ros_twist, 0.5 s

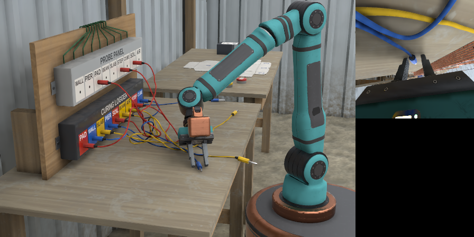R 517 402 16, -11 69 -71, -99 -15 0, 32. Camera 594 1914 637, -1 -95 -30, -100 1 -1

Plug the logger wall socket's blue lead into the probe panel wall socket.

twist: {linear: {x: 0.000, y: 0.002, z: 0.012}, angular: {x: -0.01, y: 0.00, z: 0.00}}
gripper: {position: 0.007}
